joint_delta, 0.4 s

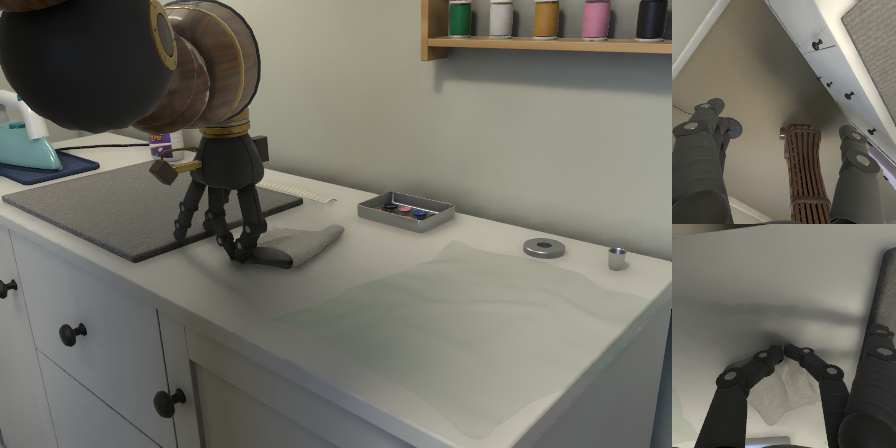R joints 19 9 70 9 -89 -47, 559 -318 19, 1 0 -100, 72 69 0, 0, tips 0 -10 145, 23 93 137, 0 7 147, -23 93 137. L joints 49 0 57 0 -106 90, 698 237 230, 0 0 -100, 0 -100 0, 126, tips 0 76 145, 23 -74 147, 0 -74 147, -23 -74 147. Torso joints 897. Camera -185 -430 314, 94 -2 -34, -3 -100 -4

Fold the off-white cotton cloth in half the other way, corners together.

R502500498500498499500t500508497i500489507m500488495r500493505 L501501499501500500500
